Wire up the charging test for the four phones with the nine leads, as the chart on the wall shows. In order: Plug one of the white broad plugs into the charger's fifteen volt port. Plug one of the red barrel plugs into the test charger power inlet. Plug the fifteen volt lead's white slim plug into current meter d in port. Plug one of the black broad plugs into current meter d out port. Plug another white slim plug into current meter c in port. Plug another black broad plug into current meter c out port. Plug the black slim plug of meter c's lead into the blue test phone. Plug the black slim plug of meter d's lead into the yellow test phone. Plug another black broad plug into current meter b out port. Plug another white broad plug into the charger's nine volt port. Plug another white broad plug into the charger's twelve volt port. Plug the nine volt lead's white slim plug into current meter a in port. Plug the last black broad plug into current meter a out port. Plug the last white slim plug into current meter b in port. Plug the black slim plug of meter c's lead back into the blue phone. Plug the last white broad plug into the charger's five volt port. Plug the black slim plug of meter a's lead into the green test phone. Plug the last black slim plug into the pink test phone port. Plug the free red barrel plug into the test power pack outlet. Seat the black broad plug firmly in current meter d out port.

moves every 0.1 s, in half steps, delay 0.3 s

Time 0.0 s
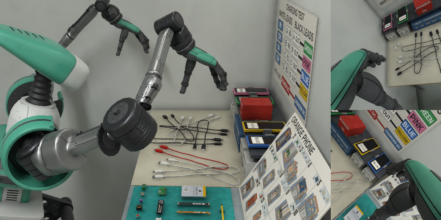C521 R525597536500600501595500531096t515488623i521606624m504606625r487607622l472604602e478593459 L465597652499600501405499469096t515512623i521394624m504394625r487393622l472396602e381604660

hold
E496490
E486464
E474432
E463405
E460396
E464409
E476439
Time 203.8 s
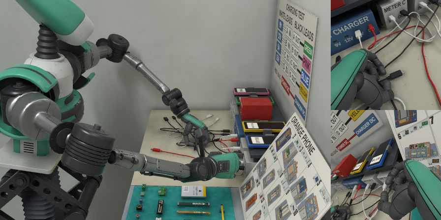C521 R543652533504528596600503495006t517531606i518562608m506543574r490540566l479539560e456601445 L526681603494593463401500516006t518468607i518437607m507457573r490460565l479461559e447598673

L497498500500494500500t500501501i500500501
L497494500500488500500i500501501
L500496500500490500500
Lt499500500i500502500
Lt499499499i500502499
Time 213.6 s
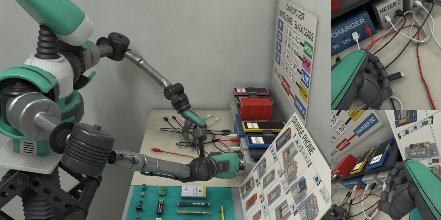C521 R543652533504528596600503495006t517531606i518562608m506543574r490540566l479539560e456601445 L523677602486594468402491518000t517462607i519448608m507455563r490458557l478459552e448596673

R498474441488496461500 L502428491500490500500
R496472415487496444500 L508402472500472500500
R494480403485496435500 L513398454500454500500
R495492395486496430500 L518420439502438501500
R496498400489498433500 L522450432502430501500i505520484r500499499e577472453
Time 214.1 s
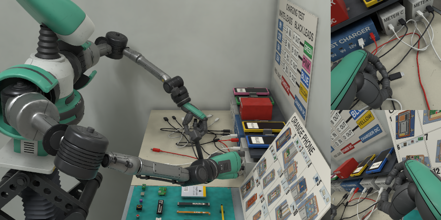C521 R543648525508533594599484497006t517531606i518562608m506543574r490540566l479539560e453601442 L524668601488594467401491512000t517462607i519448609m507455563r490458556l478458551e446595674

R498502419491500445500 L524468426501426498500
R497502442495500459500 L522474424500426497500
R498502469498500477500 L522476424500426500500
L522478424500426500500
R500500500 L521478423500424500500
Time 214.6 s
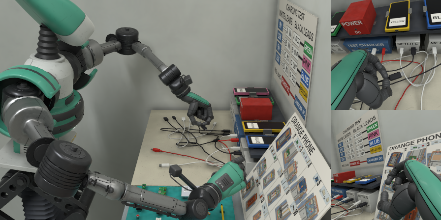C521 R543647501526534590575434503006t517531606i518562608m506543574r490540566l479539560e444607436 L530651584508594466411491455000t517462607i519448609m507455563r490457556l478458551e459589665

L522478422502424501500
L529480423502426501500
L535484425502432501500e535496348
L540488437500444500500e515488368
L542490454500460497500e504496393
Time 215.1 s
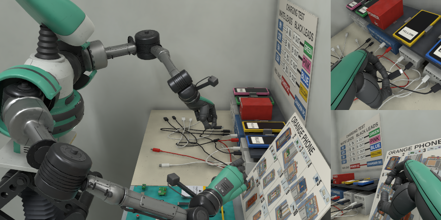C521 R542647498529533590571429503006t517531606i518562608m506543574r490540566l479539560e444609437 L537645565528594479461491409000t517461607i519448609m507455563r490457556l478458551e482586633

L527498478501478498500e499504439
L510500495
L503498503498500499500
hold
hold
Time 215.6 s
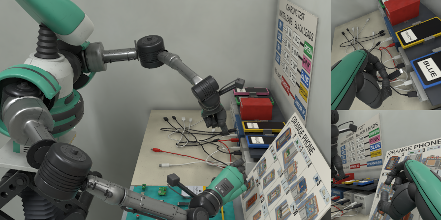C521 R542647498528533590571429503006t517531606i518562608m506543574r490540566l479539560e444609437 L547644553533594492498492400000t517461607i519448609m507455563r490457556l478458551e486586603

L500500500
L504506498499500504500
L508518497500500513500
L511526496501500517500
L512526495500500516500
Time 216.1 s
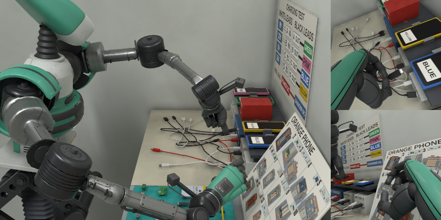C521 R542647498529533590571429503006t517531606i518562608m506543574r490540566l479539560e444609437 L547644553533594491498491400000t517461607i519448609m507455563r490457556l478458551e487585603

L514522496498500514500
L514518496500502513500
L511514496499502510500
L510510498500500506500
L510504498500500503500e496514483
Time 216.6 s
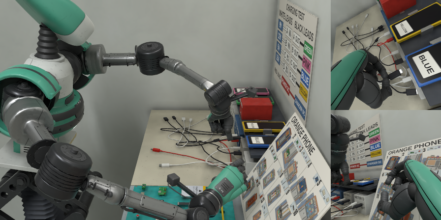C521 R542647498528533590571429503006t517531606i518562608m506543574r490540566l479539560e444609437 L550650552520598491499491400000t517461607i519448609m507455563r490457556l478458551e486590596

L508502499e498516490
L507500501
L506500500
L506500500
L506498500
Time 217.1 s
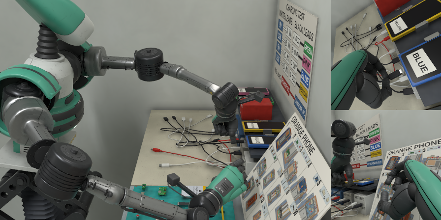C521 R542647498529533590571429503006t517531606i518562608m506543574r490540566l479539560e444609437 L553652552515598491499491400000t517461607i519448609m507455563r490457556l478458551e485594590

L507498501
L509498502500502500500
hold
hold
hold
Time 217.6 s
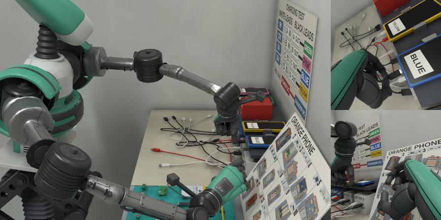C521 R542647498529533590571429503006t517531606i518562608m506543574r490540566l479539560e444609437 L554652552515598491499491400000t517461607i519448609m507455563r490457556l478458551e485594588

L510498503498504499500
L513496506498506499500
L516496506501504498500
L517498504501504498500
L517500502
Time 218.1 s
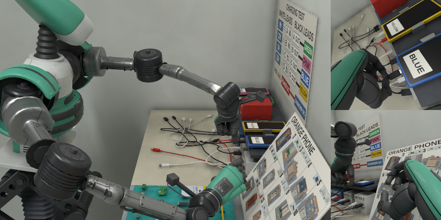C521 R542647498529533590571429503006t517531606i518562608m506543574r490540566l479539560e444609437 L554652552515598490496490401000t516461607i519448609m507455563r490457556l478458551e485594589

hold
hold
hold
L503500503
L495500503
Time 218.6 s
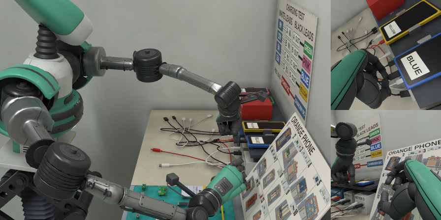C521 R542647498529533590571429503006t517531606i518562608m506543574r490540566l479539560e444609437 L555652552515598490494491401000t515461607i519447609m507455563r490457556l478458551e485594588

L493500502
hold
hold
R483478501 L496498502
R469458502 Lt503485490i503514488m500500502r500501502l501501502
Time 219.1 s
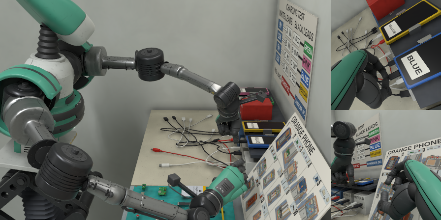C521 R543647498528533590571429503006t517531606i518562608m506543574r490540566l479539560e444609437 L555652552515598490494491401000t516461607i519448609m507455563r490457556l478458551e485594590

R445448503 Lt502497498i501501496m500501504r500502506
R430444506 L493494502t501506500i499491499m500501509r500501506l501503507
R435432505 L476474503t501508501i498490499m500500506r500502508l500502504
R451426502 L460454510500498500500t500509501i498490501m500500506r500501505
R466436503 L450458536500490497500t500504500i499496500r500501503l500500502
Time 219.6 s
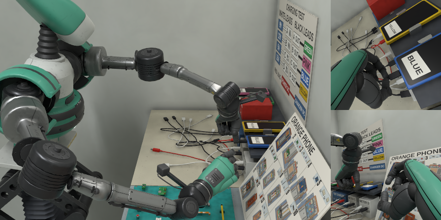C521 R534639499529533590571430503006t517531606i518562608m506543574r490540566l479539560e437605432 L555652552515598490494491401000t517462606i519447608m507456566r490459559l479459553e485594590

R477454502 L449472569500482494500t500500499r500500502e503462598
R489476504 L462486597501476490500i500501500m499500502r500500501e494444600
R496490502 L479492614502470489500l500500502e483432588
L487498620501466490500e479446580
L487498620502466491500
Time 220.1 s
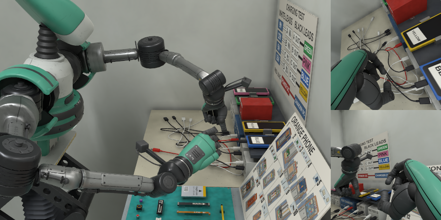C521 R524623499529533590571429503006t517531606i518562608m506543574r490540566l479539560e422599426 L544644563520598491502491400007t517469606i518437608m507456573r490460566l478461558e487587606

L488502619503468490500
L489510614505468488500
L489540599505472491500l501500500
L491572579505478494500
L493596557504484495500
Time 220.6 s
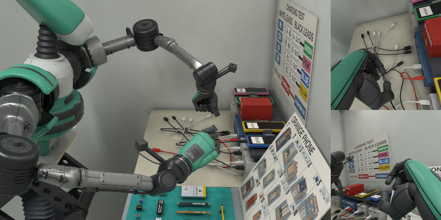C521 R524623499529533590571429503006t517531606i518562608m506543574r490540566l479539560e422599426 L541644594532595501530491405006t517468606i518437608m506457574r490460566l478461560e482576629

L496600541503490497500
L498582527503492497500
L497558519
L498530509
hold
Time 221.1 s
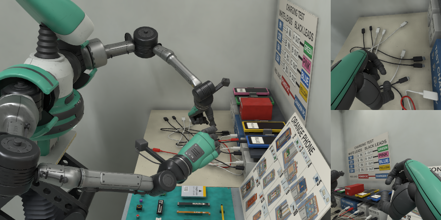C521 R524623499528533590571429503006t517531606i518562608m506543574r490540566l479539560e422599426 L539665612536593509544492411006t517468606i518437608m506457574r490460566l479461560e480585638

hold
hold
hold
L512520505t500499500
L522542508498502499500t501496498i501505498m500500499r500500499l500500499
L516544506t500498500i500503500m501500500r499500500l500501500
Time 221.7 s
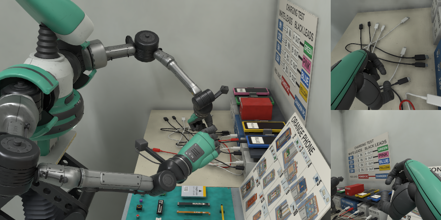C521 R524623499529533590571429503006t517531606i518562608m506543574r490540566l479539560e422599426 L539670613536593510545492411006t517468606i518437608m506457574r490460566l479461560e480589638

L506532502t500497499i500503499
L500520500t500492497i501507496m500500498r500500498l500500498
L498514499t500501501i500501500m500500501r501500500l500499500
L500512500t501498499i501504499m500500499r500500499l500499499
L499512502t500504503i499497503m500500502r500500501l500500501
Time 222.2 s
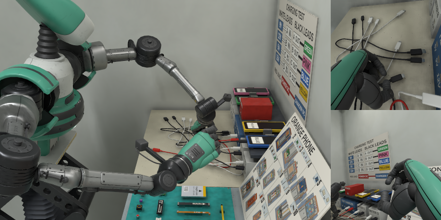C521 R524623499528533590571429503006t517531606i518562608m506543574r490540566l479539560e422599426 L542679614537593509545491411001t518465605i518441607m507457574r490460566l479461560e481593636

L499508502t500502501
L500506500r500500501
L502506501i499497502
Li499496502
R502500501
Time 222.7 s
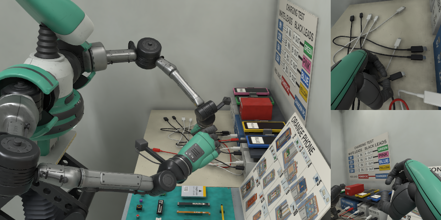C521 R524623499529533590571429503006t517531606i518562608m506543574r490540566l479539560e422599426 L542682614537592509545491411000t518465606i519443607m507457574r490460566l478461559e482595635

hold
Li499495503
L500504503
Lt500497500i500499502
Lt500495500i500503502
hold
Li500504501
Lt500497500i501504500
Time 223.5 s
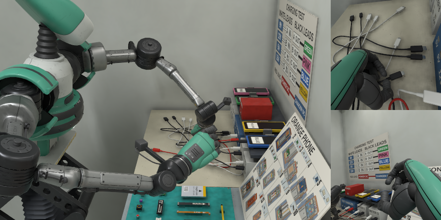C521 R524623499529533590571429503006t517531606i518562608m506543574r490540566l479539560e422599426 L542682614537592509545491411000t518464606i519443607m507457574r490460566l478461559e482595635

L503504500t500498498i501503498m500500499
Lt500496497i501505497m500500498r500500498l501500499
Lt501495497m500500497l501500498
Lt501494497i501506497m500500497r500500497
Lt501493497m500500497l500500498
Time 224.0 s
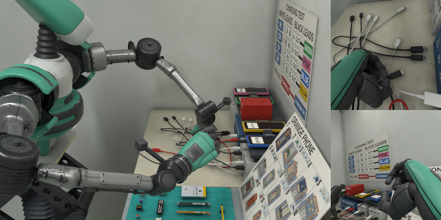C521 R524623499528533590571429503006t517531606i518562608m506543574r490540566l479539560e422599426 L542682615537592509545491411000t518461606i519446608m507457574r490460566l478461559e482595635

Li501507497r500499498l500499498
Lt501492496m500500498r500499498
Li501508496
Lt501491495i502509495l500500499
L498500499
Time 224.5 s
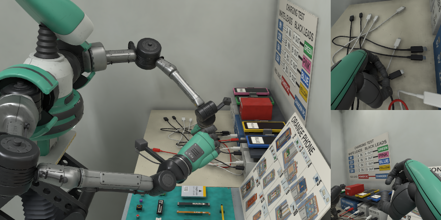C521 R524623499529533590571429503006t517531606i518562608m506543574r490540566l479539560e422599426 L542682615537592509545491411000t518461606i519446608m507457570r490460562l479460556e482595635

L497492500t501490494i502510494m500499499r500499499
L496484502
L493480502t502488493i500511493m500500498r500499498l500500499
L492484501
L496492499t502487492i502512492m500500499
